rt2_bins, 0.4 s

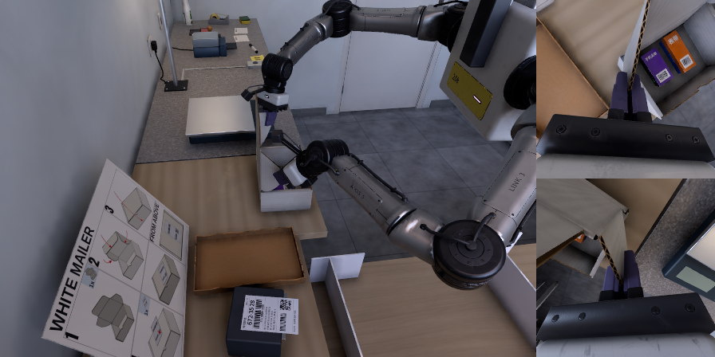R 607 -145 166, 15 15 -98, 72 -70 0, 2. L 575 143 167, 55 -42 -72, -61 -79 0, 2. Camera 615 823 741, 0 -76 -65, -100 1 0

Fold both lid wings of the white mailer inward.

0 117 145 127 131 124 36 254 117 105 127 125 122 220 255
